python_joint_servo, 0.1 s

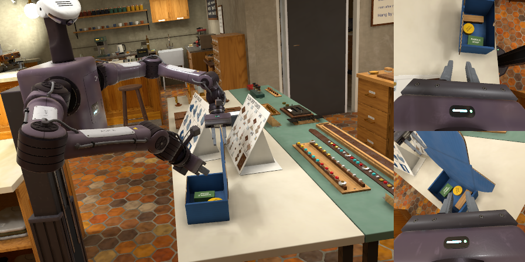R joints 68 74 -87 123 -29 -2 90, 474 -128 210, 41 63 -66, 68 -69 -24, 30. L joints 88 52 -103 78 -58 34 33, 549 213 175, -1 -59 -81, -100 -1 2, 30. Torso joints 859. Base. Camera 525 -1221 687, -4 95 -30, 99 1 -11
right.servo_j([1.184, 1.300, -1.525, 2.145, -0.508, -0.038, 1.580])
right.gripper.move(0.030)
left.servo_j([1.530, 0.908, -1.791, 1.370, -1.006, 0.585, 0.579])
left.gripper.move(0.030)
torso.move(0.859)
base.move(0.000, 0.000, 0.000)

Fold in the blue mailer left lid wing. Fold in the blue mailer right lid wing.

right.servo_j([1.159, 1.378, -1.511, 2.057, -0.398, 0.299, 1.369])
left.servo_j([1.530, 0.907, -1.792, 1.368, -1.006, 0.585, 0.579])
